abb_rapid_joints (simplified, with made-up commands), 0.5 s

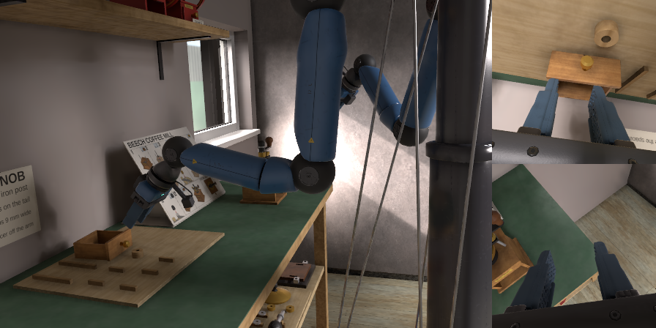R joints 15 19 117 18 -93 163, 621 -291 1100, 70 12 -71, 17 -99 0, 46. L joints 41 -3 107 1 -65 -2, 444 525 896, 49 40 -77, -63 78 0, 37. Torso joints 725. Base. Camera -627 824 1219, 85 -50 -18, -52 -85 -6
T_ROB_R: MoveAbsJ [15.0,18.5,117.0,17.6,-93.1,163.0], v10, fine, tool0;
T_ROB_R: g_MoveTo 46.2;
T_ROB_L: MoveAbsJ [41.0,-2.7,107.3,1.4,-65.4,-2.3], v10, fine, tool0;
T_ROB_L: g_MoveTo 36.6;
Set_torso [724.8];
Set_base [0.0,0.0,0.0];

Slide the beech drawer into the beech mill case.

T_ROB_L: MoveAbsJ [41.7,-2.6,106.3,-0.9,-63.5,0.9], v40, fine, tool0;
